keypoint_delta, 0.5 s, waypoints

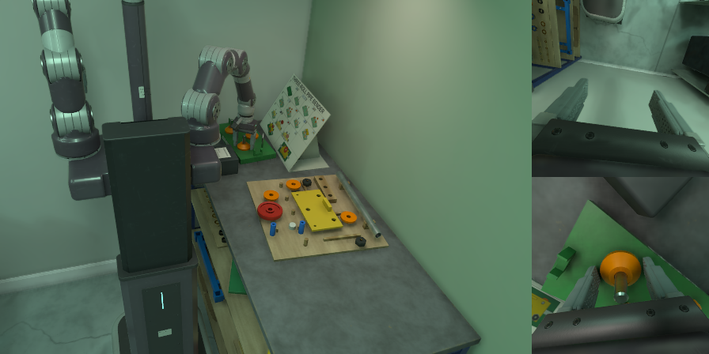R -14 1035 1697, 0 100 1, -96 0 29, 67. L -635 716 1460, 0 100 0, -95 0 -33, 94. Base. Camera 1082, 5 58 81, 100 -8 0

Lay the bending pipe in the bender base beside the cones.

R516430486470499506527499499 L500500499499500501499500501 B500500500
